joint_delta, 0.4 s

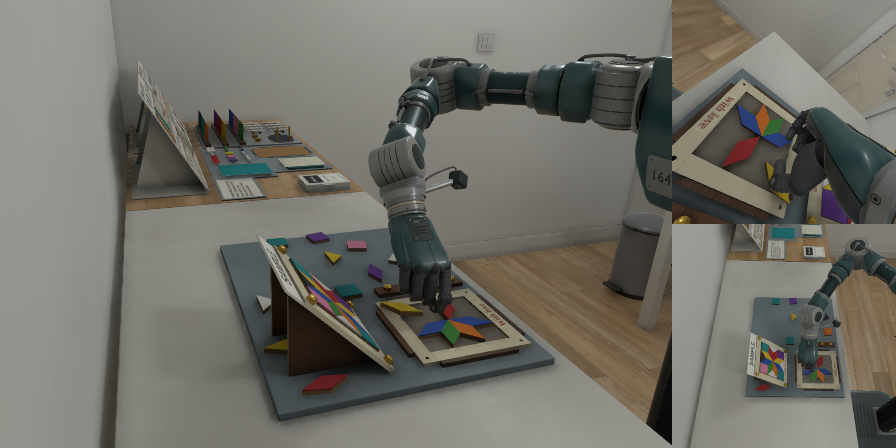R joints 87 56 -104 111 109 -46 -48, 443 -89 866, 1 0 -100, 0 100 0, 19, tips 17 23 106, 17 70 108, 7 44 74, -10 40 66, -22 39 59. Torso joints 662. Base. Camera 812 570 1287, -30 -88 -37, -95 31 2

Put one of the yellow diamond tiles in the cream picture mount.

R504559502521441553553500t499500501i500500500m500500500r500500501l500500500 B500500500
